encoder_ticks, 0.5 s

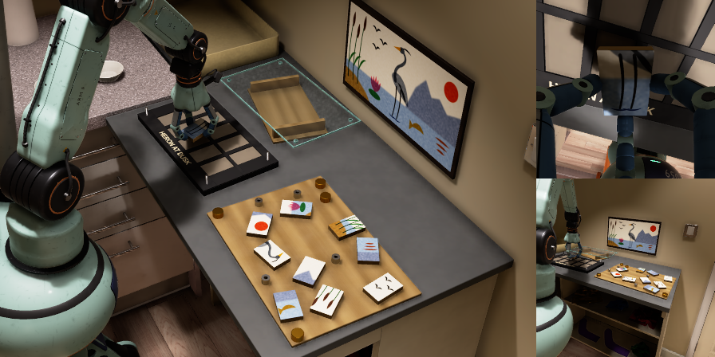R joints -35 19 114 -2 39 131, 353 269 74, 2 7 -100, -7 -99 -7, 46, tips 0 -33 147, 29 16 147, -24 13 146. Torso joints 286. Base. Camera -23 -1192 1171, 28 71 -64, 93 -37 0
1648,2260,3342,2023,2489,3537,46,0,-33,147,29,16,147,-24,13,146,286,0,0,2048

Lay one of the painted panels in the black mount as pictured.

1614,2291,3346,2001,2443,3736,31,0,-25,144,21,7,144,-22,11,146,286,0,0,2048
